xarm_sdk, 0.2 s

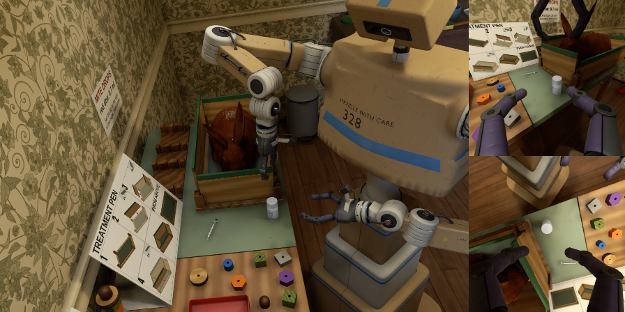R 266 -235 208, 1 0 -100, 85 53 1, 54, tips 0 -36 135, 0 36 135. L 249 -79 150, 34 -90 -26, -94 -35 0, 67, tips 0 42 146, 0 -41 146. Base. Camera 845 469 984, -43 -67 -61, -78 62 -12
right.set_servo_cartesian([266.3, -235.1, 207.8, 179.5, 0.3, 122.3])
right.set_gripper_position(367)
right.move_thumb(0.0, -35.6, 134.5)
right.move_index(0.0, 35.5, 135.1)
left.set_servo_cartesian([248.9, -79.4, 149.9, -179.7, -74.7, -69.7])
left.set_gripper_position(449)
left.move_thumb(0.0, 41.8, 146.4)
left.move_index(0.0, -41.5, 146.4)
base.move(0.0, 0.0, 0.0)

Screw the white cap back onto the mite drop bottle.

right.set_servo_cartesian([266.6, -235.0, 235.0, 180.1, 0.0, 128.3])
right.set_gripper_position(370)
right.move_thumb(0.0, -36.1, 133.7)
right.move_index(0.0, 35.6, 134.8)
left.set_servo_cartesian([249.0, -79.4, 150.0, -179.7, -74.6, -69.8])
left.set_gripper_position(448)
left.move_thumb(0.0, 41.8, 146.5)
left.move_index(0.0, -41.8, 146.4)
